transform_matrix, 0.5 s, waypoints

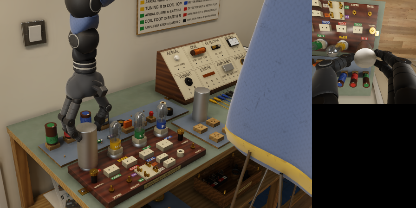R 592 208 153, 0 2 -100, 0 100 2, 48, tips 0 -35 176, 15 37 178, -15 35 178. Base. Camera -166 665 670, 65 -62 -44, -68 -73 4
matrix: -1.000 -0.002 -0.003 0.592 -0.002 1.000 0.025 0.208 0.003 0.025 -1.000 0.153; gripper: 0.048; thumb: 0.000 -0.035 0.176; index: 0.015 0.037 0.178; middle: -0.015 0.035 0.178
base: 0.000 0.000 0.000

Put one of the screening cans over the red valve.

matrix: -1.000 -0.003 -0.003 0.591 -0.003 1.000 0.025 0.208 0.003 0.025 -1.000 0.146; gripper: 0.033; thumb: 0.000 0.002 0.162; index: 0.015 0.004 0.167; middle: -0.015 0.004 0.168
